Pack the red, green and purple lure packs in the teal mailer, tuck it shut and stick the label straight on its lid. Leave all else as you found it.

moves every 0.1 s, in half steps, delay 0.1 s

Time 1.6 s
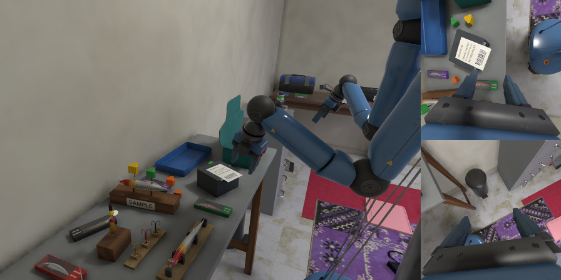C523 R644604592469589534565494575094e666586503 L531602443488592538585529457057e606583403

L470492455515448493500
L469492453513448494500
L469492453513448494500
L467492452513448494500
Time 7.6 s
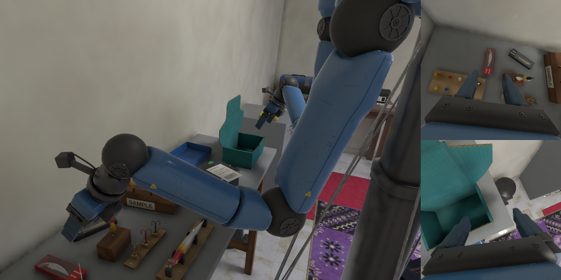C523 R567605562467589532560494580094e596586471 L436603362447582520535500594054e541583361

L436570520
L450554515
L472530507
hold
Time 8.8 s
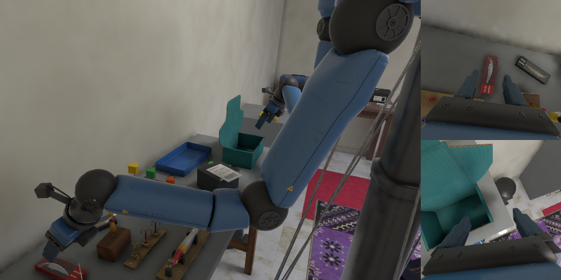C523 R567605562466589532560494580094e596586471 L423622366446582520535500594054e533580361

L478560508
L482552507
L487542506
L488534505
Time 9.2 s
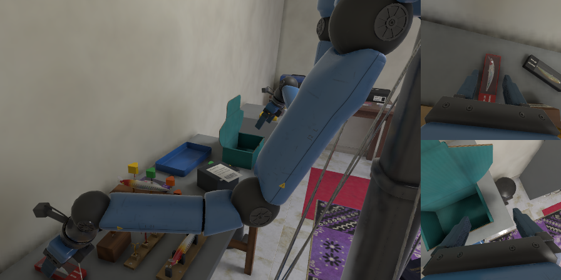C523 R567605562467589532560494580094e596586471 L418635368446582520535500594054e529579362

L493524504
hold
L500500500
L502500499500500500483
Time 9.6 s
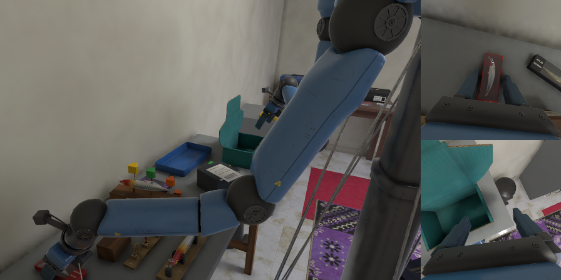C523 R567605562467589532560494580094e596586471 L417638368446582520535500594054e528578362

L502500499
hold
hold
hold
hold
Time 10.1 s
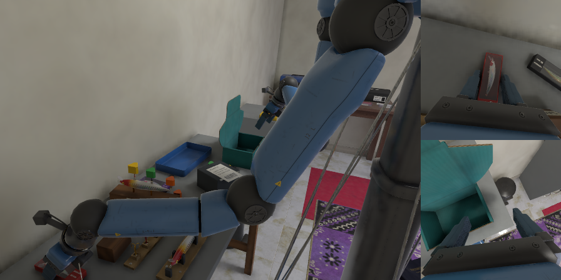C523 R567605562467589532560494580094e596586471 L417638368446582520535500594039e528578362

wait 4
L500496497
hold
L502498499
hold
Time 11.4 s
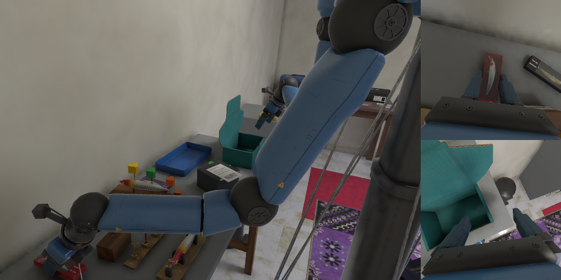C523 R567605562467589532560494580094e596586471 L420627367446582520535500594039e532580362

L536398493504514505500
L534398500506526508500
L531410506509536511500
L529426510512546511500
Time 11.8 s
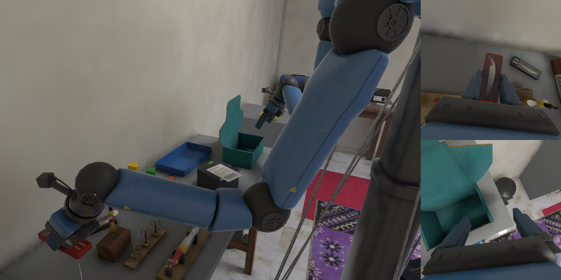C523 R567605562466589532560494580094e596586471 L427607366446578530547499588039e536581359

L528436508513550513500
L528442508514550514500
L529446510514550514500
L530448508513548513500
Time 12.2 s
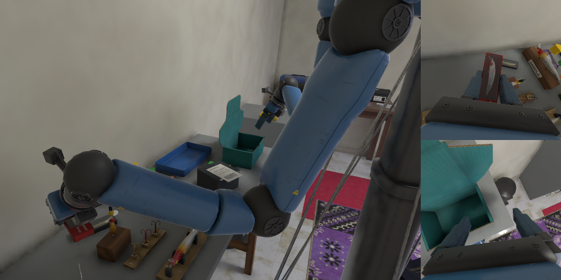C523 R567605562467589532560494580094e596586471 L434592368456568559579498561039e533579355

L528456505512542511500
L521466503508534509500
L510482502505520506500
L503494500
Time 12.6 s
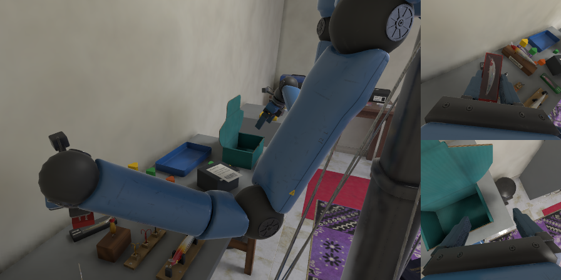C523 R567605562467589532560494580094e596586471 L439585369468561572592501540039e529577351

hold
hold
hold
B499497500
B497491500
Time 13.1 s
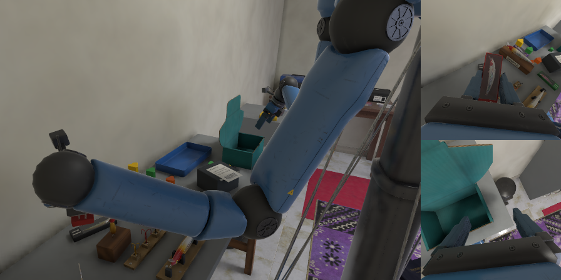C523 R567605562467589532560494580094e597586472 L439585369468561573592501540039e529577352

B495484500
B493478500
B490472500
B488466500
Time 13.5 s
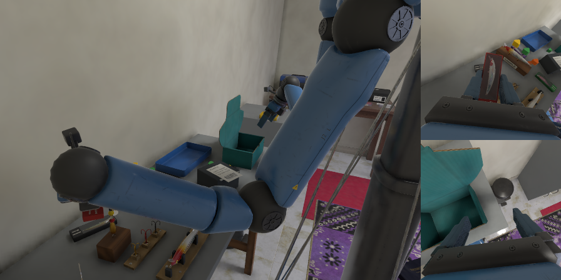C523 R573605570467589532560494580094e602586480 L444585377468561573592501540039e534577359

B487462500
B486459500
B485456500
B484453500
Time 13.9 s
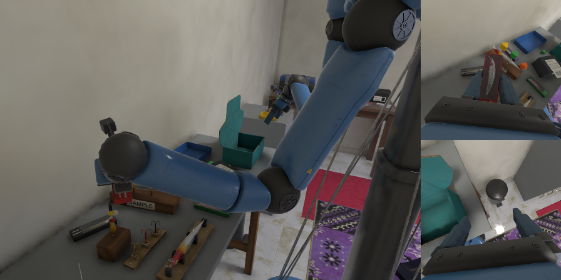C523 R584605586467589532560494580094e613586495 L456585393468561573592501540039e545577375

B484452500
L503498503 B484451500
B484451501
B483452501
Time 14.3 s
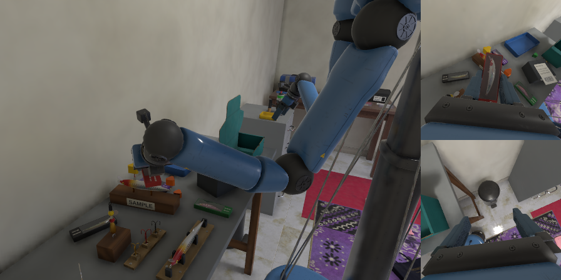C523 R599605607466589531560494580094e626586514 L471585414468561572592501540039e559577394

B484453500
B485456500
B487457503
B488461502
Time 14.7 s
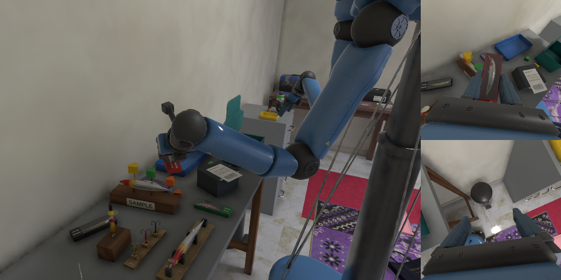C523 R606606624468589531559493580094e638586530 L479587431468562572592500540039e573578411

B489468499
B490474499
B491480499
B494487499
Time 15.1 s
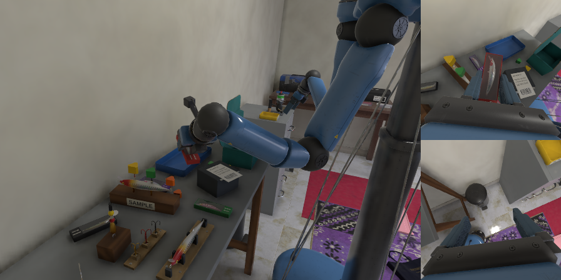C523 R618605634466589532560494580094e646586540 L491584441467561572592501540039e581579422

B498494500
hold
hold
hold
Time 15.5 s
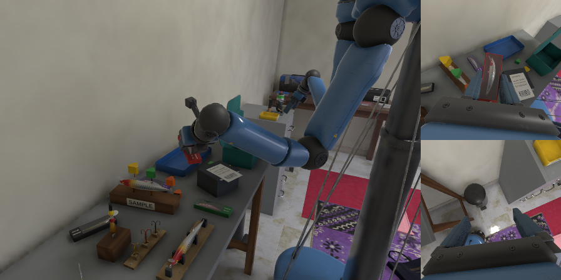C523 R616605634467589532560494580094e647587542 L489585441468561572592501540039e582579423

hold
L506498500500500500500
L501500502
hold
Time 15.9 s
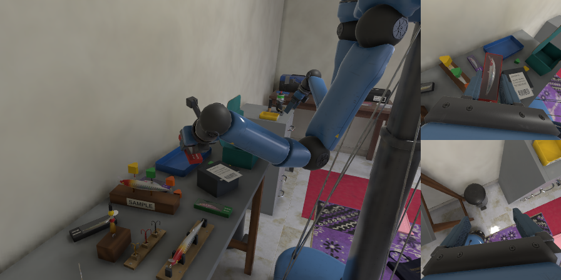C523 R617605634466589532560494580094e647587542 L490585441468561572592501540039e582578423

hold
hold
hold
R504500499 L523506528497508500500
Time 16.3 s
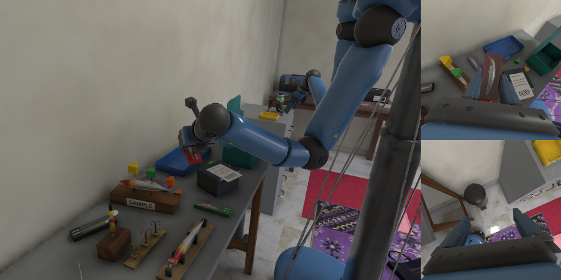C523 R617605634467589532560494580094e647587542 L490585441468561572592501539039e582578423

L540514558492518499500
L554520580489524499500
L563522594487530500500
L569526598487532500500
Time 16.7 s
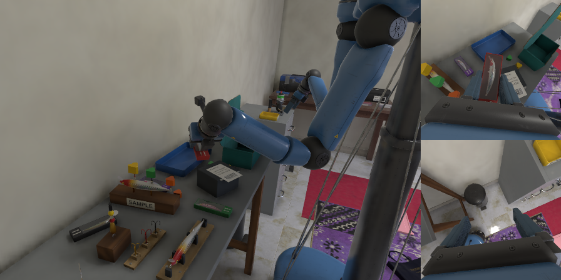C523 R617605634467589532560494580094e647587542 L501589460483568571598503520039e587581430

R504502499 L569526598489532499500
L568524597489532499500
L568524597487532500500
L568526597489530499500
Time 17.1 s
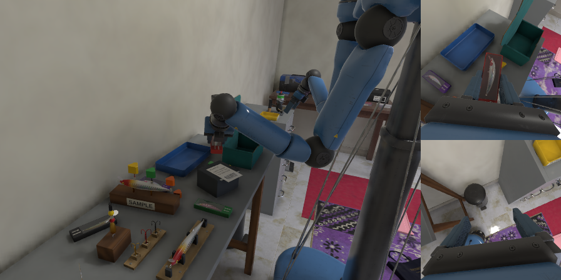C523 R617605634467589532560494580094e647587542 L514594480498574567600504499039e593583437

L565526597489528499500
L564526598492524499500
L562526599492520499500
L559528599494518500500
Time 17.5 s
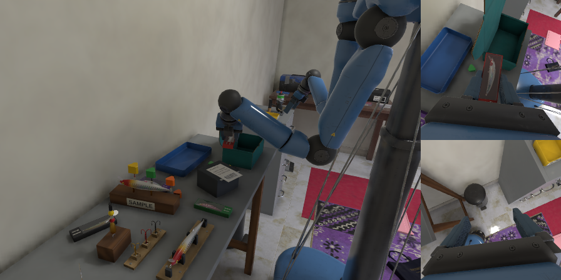C523 R617605634467589532560494580094e647587542 L528600502511579560598502480039e596584443

L558528600497516500500
L556528602497512500500
L554528601497512500500
L554528601497512500500
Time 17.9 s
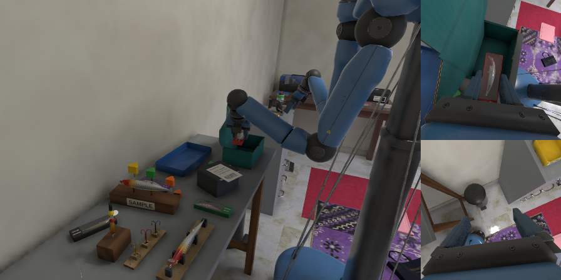C523 R617605634467589532560494580094e647587542 L541607527518581555595501468039e598584449

L551528598499510498500
L545524582500508500500
L534516563500506500500
L519508531
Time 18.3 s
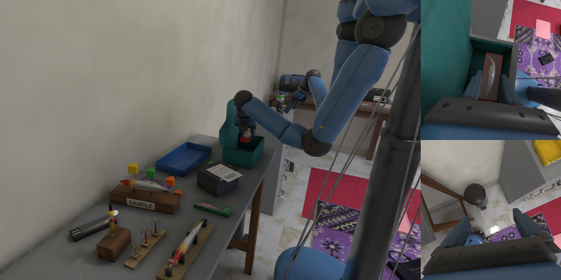C523 R617605634467589532560494580094e647587542 L550612543522582553593500462039e597582456

L505502509
hold
hold
hold
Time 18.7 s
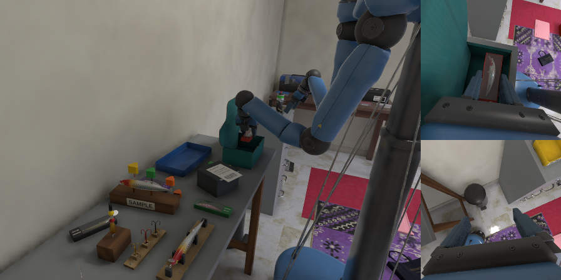C523 R617605634467589532560494580094e647587542 L550612544522582553593500462039e597582456

hold
L504502499
L506502498
hold
hold
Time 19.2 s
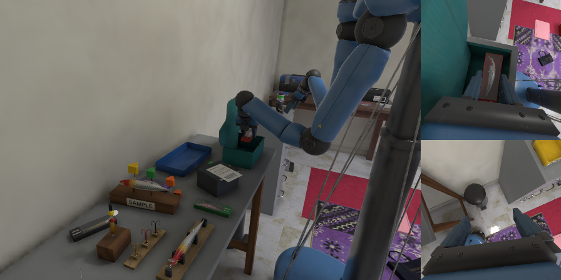C523 R617605634467589532560494580094e647587542 L550612543522582553593500462039e597582456

hold
L493524504
L484550506
L485566504
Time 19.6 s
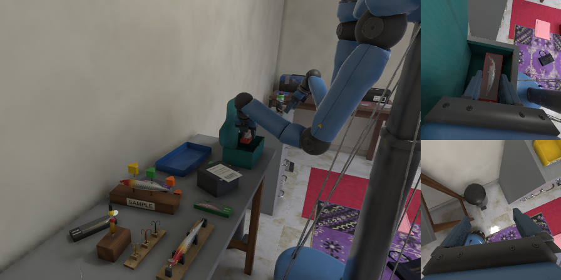C523 R617605634467589532560494580094e647587542 L548617544522582553593500462039e596582457

L493572501
L499570498
L503564497
L504548499
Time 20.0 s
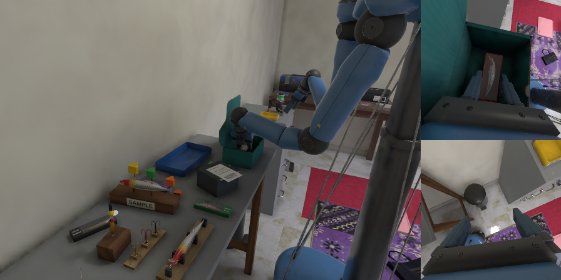C523 R617605634467589532560494580094e647587542 L547632545522582553593500462039e596582457

L504532499500500503515
L502516499
hold
hold
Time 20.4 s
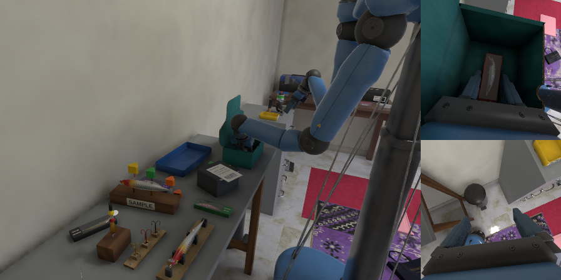C523 R617605634467589532560494580094e647587542 L547637545521582553593501462054e596582457

L504500499
hold
hold
hold
L503468500
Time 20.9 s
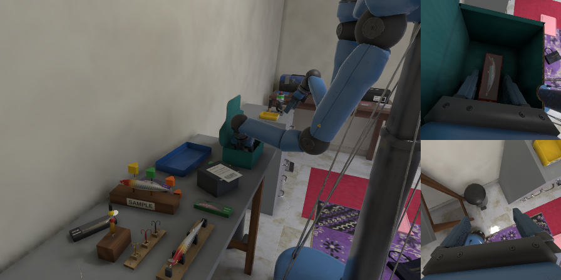C523 R617605634467589532560494580094e647587542 L547637545521582553593501462054e596582457

L503434500
L506408498
L508400491499498498500
L501420457499484498500
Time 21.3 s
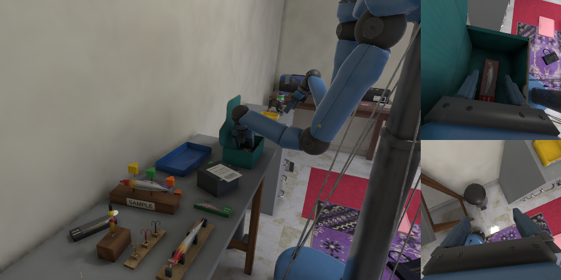C523 R617605634467589532560494580094e647587542 L547621544521582553593501463054e596582456

L491450421500470500503
L479478397502460499500
L469496385502454499505
L464506382500450500500
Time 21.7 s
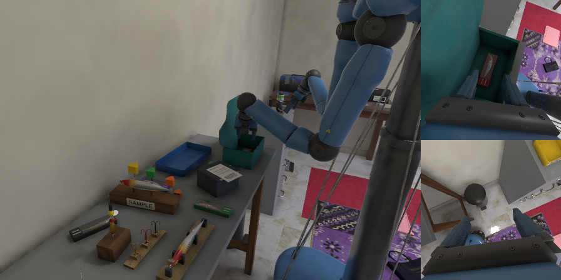C523 R617605634466589532560494580094e647587542 L542611523505582557600500491056e606586444

L464508382498450501504
L464508382500450500500
L462508380500450500500
L463506377498450501500
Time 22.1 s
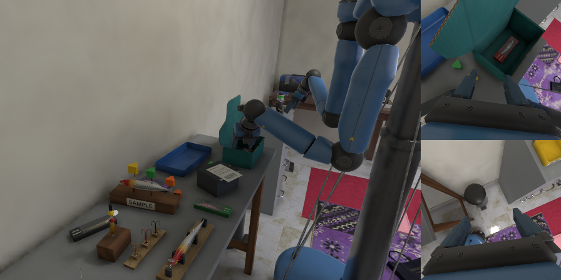C523 R617605634466589532560494580094e647587542 L535611501487582556597500523060e619586436

L463506377498450501503
L463508377500450500500
L463508375500450500500
L464510373498448501500
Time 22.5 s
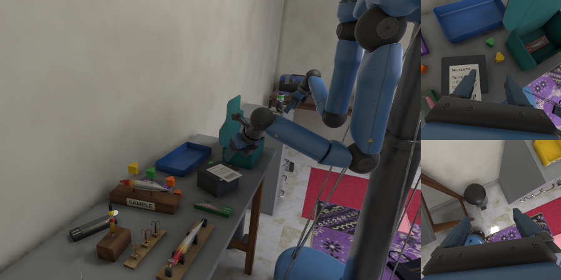C523 R617605634466589532560494580094e647587542 L526612471465581546579500561063e627586435

L466512375498448501500
L467512374499448498500
L468512375499450498500
L475512393498458501500
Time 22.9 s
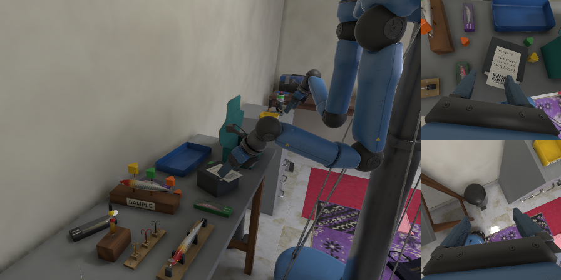C523 R617605634466589532560494580094e647587542 L518614445451582530551499586063e628586438

L484512419498468501500
L494508455500482500500
L500504484
hold
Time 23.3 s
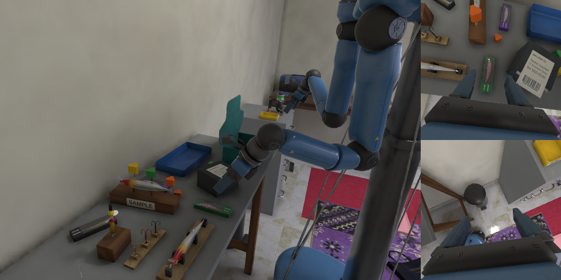C523 R617605634467589532560494580094e647587542 L516615434447582522538499593063e627586439

hold
L494528500498498501500
L487554503
L484566506
